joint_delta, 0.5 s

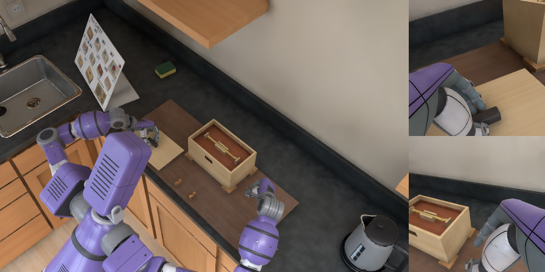R joints 127 68 -71 90 113 -70 26, 545 -255 234, -10 58 -81, 98 17 0, 11, tips 15 28 125, 15 66 125, 7 43 74, -10 40 66. L joints 63 76 -28 115 77 -59 39, 509 292 43, 1 -34 -94, -100 -1 0, 19, tips 15 -28 125, 24 -62 126, 6 -64 125, -10 -40 66. Torso joints 382. Base. Camera -142 -720 1596, 43 44 -79, 72 -69 1

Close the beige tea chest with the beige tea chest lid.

R500500500500500500500501t500500500i500501501m500501499r500500500 L500500499499500499500481t500493499i499508499m500505499r500500499 B500500500
